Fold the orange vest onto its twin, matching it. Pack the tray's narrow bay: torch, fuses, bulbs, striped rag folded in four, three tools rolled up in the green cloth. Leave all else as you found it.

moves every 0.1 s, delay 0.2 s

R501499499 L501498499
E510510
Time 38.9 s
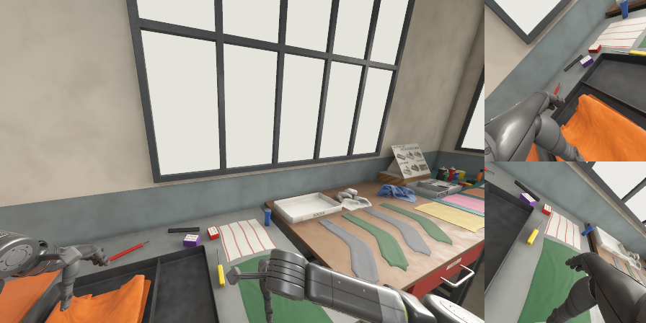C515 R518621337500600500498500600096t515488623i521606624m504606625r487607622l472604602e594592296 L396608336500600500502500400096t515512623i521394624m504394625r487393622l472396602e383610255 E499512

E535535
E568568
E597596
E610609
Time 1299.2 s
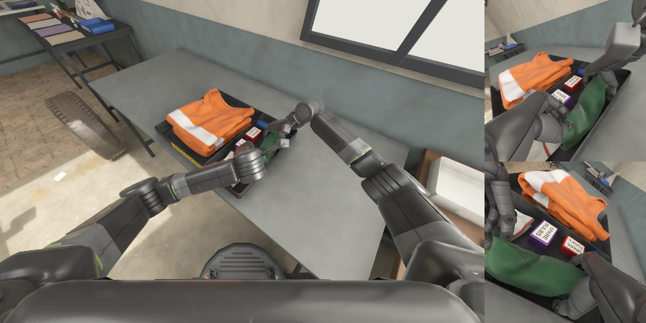C555 R540637371503599488427511568054t515513624i521582625m504582625r487583621l474580610e597594296 L518627342532593519540505408000t516454622i523442626m504448624r487451622l473448610e438608296 E500552

Rl498511497
R499498499l500498500
Rt500501500m500501501l501495501
Rl501495502
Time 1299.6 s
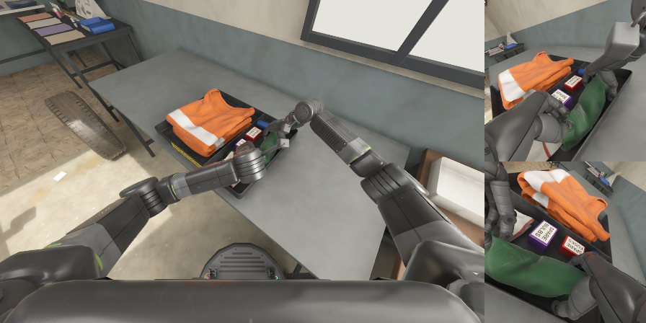C555 R540637371503599487427511568057t515511625i521583625m504582625r487583621l472591608e597594296 L518627342532593519540505408000t516454622i523442626m504448624r487451622l473448610e438608296 E500552

R499498499501500500500i500500501l500497501
R498498499
hold
R499498498i500498500
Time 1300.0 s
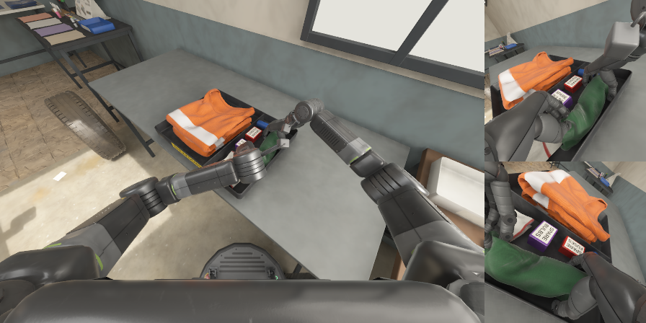C555 R539637371503599488427510568057t515511625i521583626m504583626r487583621l472585609e597594296 L518627341532593519540505408000t516454622i523442626m504448624r487451622l473448610e438608296 E500552

R499498498
hold
R499498499
Ri501499499
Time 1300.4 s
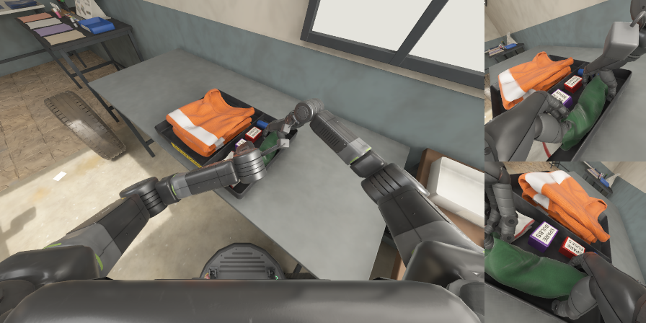C555 R539637370503599488427510568056t516511625i521582626m504583626r487583621l472585609e597594296 L518627341532593519540505408000t516454622i523442626m504448624r487451622l473448610e438608296 E500552

hold
hold
hold
hold
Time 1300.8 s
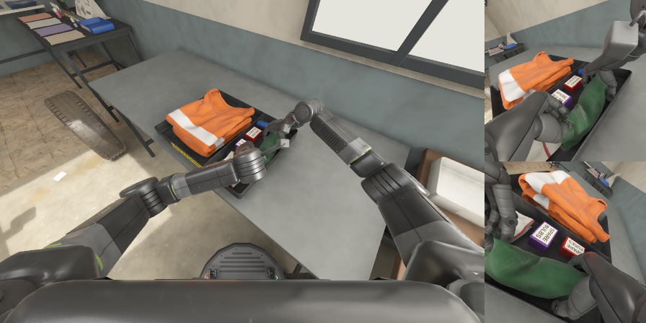C555 R539637370503599488427510568056t516512625i522581625m504583626r487583621l472585609e597594296 L518627341532593519540505408000t516454622i523442626m504448624r487451622l473448610e438608296 E500552

Ri499500500
Ri499501500
hold
hold
hold
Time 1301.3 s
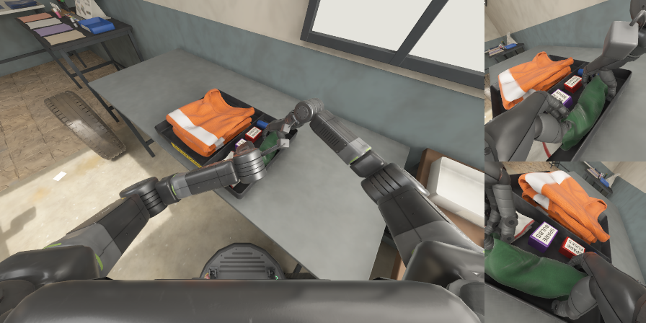C555 R539637370503599488427510568056t516512625i521582625m504583626r487583621l472585609e597594296 L518627341532593519540505408000t516454622i523442626m504448624r487451622l473448610e438608296 E500552

Ri500500501
R499497499
R499496499
R500495500500500501500i500499500
R500494500
R500493499i500498500
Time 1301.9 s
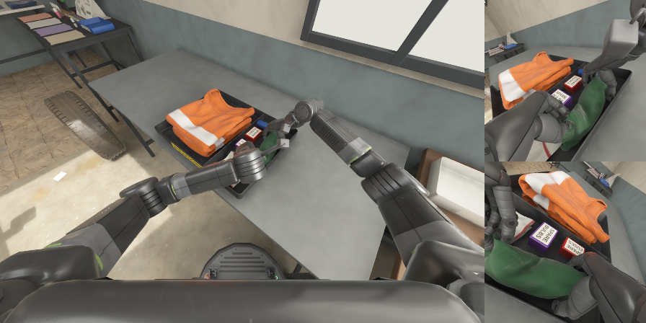C555 R539636370503599488427510567056t516512625i521583626m504583626r487583621l472585609e597593296 L518627341532593519540505408000t516454622i523442626m504448624r487451622l473448610e438608296 E500552

R499493499499500500500
R499493499
R499493500e501494503
R499493499i500499499
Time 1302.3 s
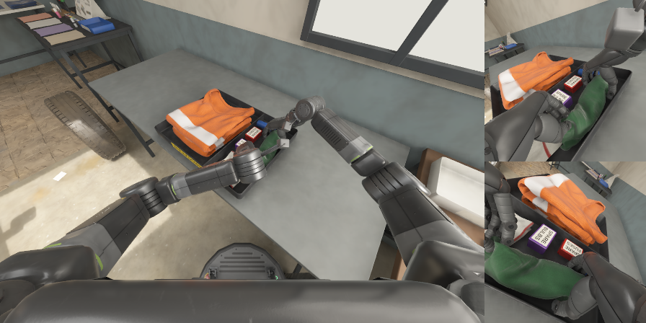C555 R539634371502599487427510567056t516512625i521582626m504583626r487583621l472585609e597593297 L518627341532593519540505408000t516454622i523442626m504448624r487451622l473448610e438608296 E500552

R500494499500500501500
R500495499i500500499
R500496500
R499496500
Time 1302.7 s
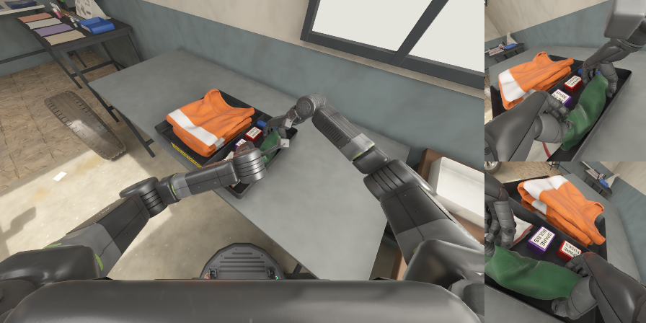C555 R539632371501599487427510567056t516512625i521581625m504583626r487583621l472585609e598591297 L518627341532593519540505408000t516454622i523442626m504448624r487451622l473448610e438608296 E500552

hold
Ri500500501
hold
hold
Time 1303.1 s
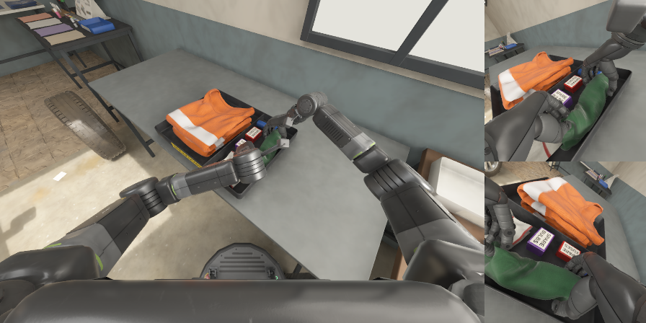C555 R539631371501599487427510567056t516512625i521582625m504583626r487583621l472585609e598591297 L518627341532593519540505408000t516454622i523442626m504448624r487451622l473448610e438608296 E500552

hold
R499496499
R499494499
R499491499
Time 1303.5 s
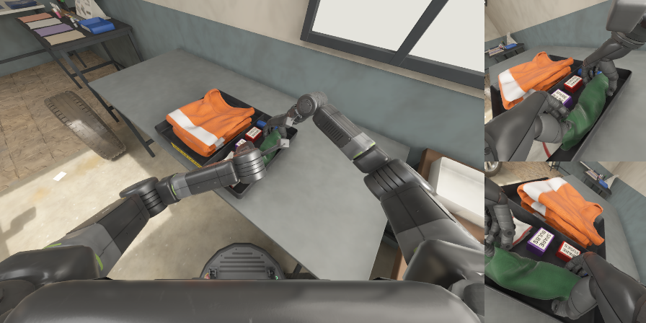C555 R539631371501599487427510567056t516512625i521582626m504583626r487583621l472585609e598591297 L518627341532593519540505408000t516454622i523442626m504448624r487451622l473448610e438608296 E500552

R500489499
R500485499
R500483499r501499501
R500482499501500501500
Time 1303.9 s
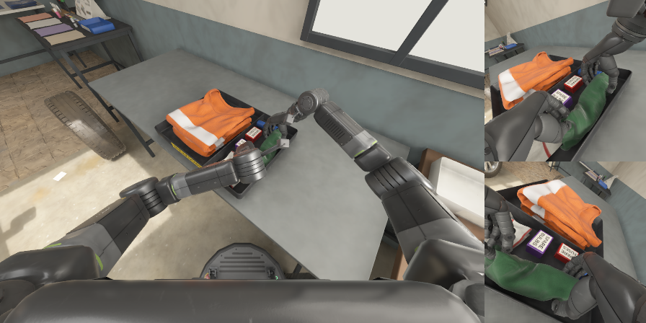C555 R539628371501599487427510567056t516512625i521582626m504583626r487584621l472585609e598590298 L518627341532593519540505408000t516454622i523442626m504448624r487451622l473448610e438608296 E500552

R501482499
R502483499500501501500
R504483500500501501500r499500499
R506484500500501502500
